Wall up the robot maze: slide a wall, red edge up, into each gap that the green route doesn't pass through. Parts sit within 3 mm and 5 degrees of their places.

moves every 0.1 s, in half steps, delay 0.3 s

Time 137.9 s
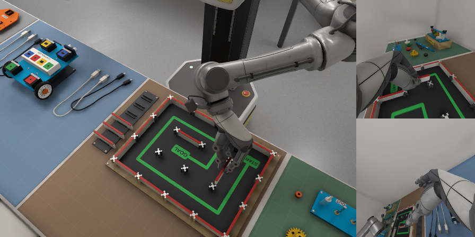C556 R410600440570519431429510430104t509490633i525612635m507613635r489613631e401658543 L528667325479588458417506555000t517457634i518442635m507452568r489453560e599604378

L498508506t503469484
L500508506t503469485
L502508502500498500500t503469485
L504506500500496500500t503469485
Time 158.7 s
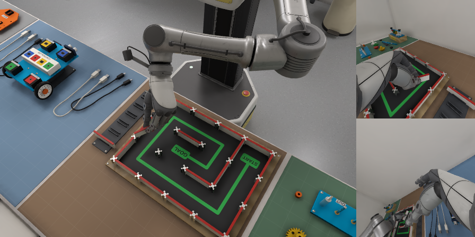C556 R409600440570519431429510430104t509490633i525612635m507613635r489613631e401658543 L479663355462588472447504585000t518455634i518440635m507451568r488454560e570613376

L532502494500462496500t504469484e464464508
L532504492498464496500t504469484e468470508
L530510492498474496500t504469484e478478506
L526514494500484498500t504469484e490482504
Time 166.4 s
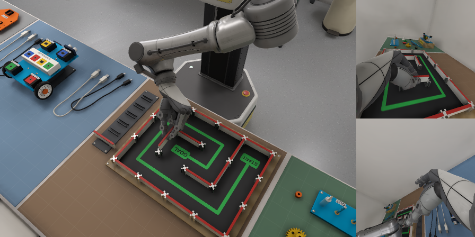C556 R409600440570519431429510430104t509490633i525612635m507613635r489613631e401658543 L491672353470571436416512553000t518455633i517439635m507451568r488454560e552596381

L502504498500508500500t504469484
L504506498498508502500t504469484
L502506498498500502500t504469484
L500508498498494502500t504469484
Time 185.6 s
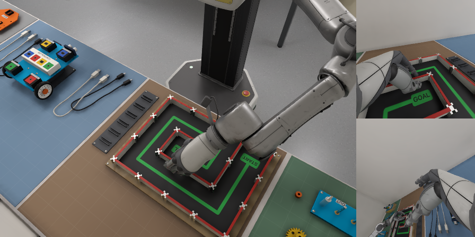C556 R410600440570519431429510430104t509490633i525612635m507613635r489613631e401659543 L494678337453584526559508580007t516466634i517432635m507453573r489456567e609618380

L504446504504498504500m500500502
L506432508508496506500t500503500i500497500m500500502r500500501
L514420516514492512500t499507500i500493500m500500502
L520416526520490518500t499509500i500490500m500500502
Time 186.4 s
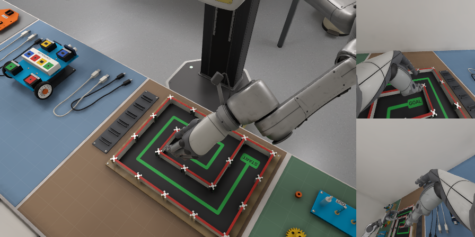C556 R410600440570519431429510430104t509490633i525612635m507613635r489613631e401658543 L498651343440572534551503586024t514477634i516421635m507453580r489456571e619608384

L506482512
L502496504502500502500
hold
hold
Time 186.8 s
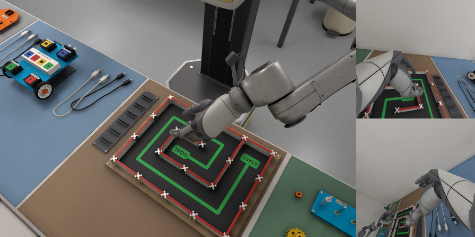C556 R410600440570519431429510430104t509490633i525612635m507613635r489613631e401658543 L501645347435567536549500587031t513482634i516417635m507453580r489456571e625604387

hold
hold
hold
hold
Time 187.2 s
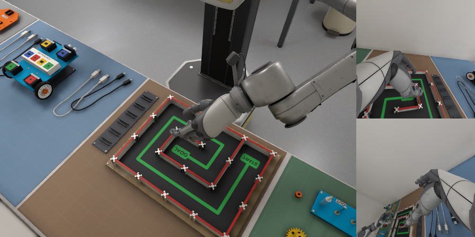C556 R410600440570519431429510430104t509490633i525612635m507613635r489613631e401658543 L501645347435567536549500587031t513482634i516417635m507453580r489456571e625604387

hold
hold
hold
hold
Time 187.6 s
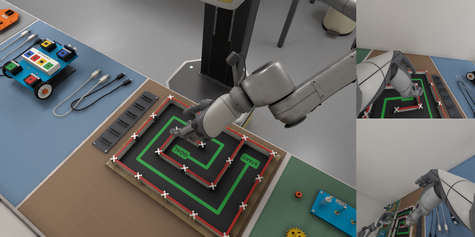C556 R410600440570519431429510430104t509490633i525612635m507613635r489613631e401658543 L501645347435567536549500587031t513482634i516417635m507453580r489456571e625604387

hold
hold
hold
hold
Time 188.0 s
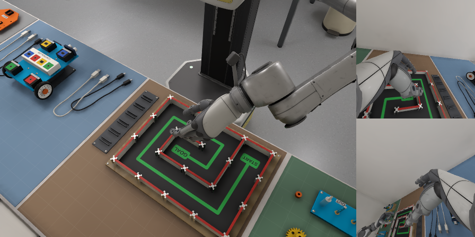C556 R410600440570519431429510430104t509490633i525612635m507613635r489613631e401658543 L501645347435567536549500587031t513482634i516417635m507453580r489456571e625604387

done
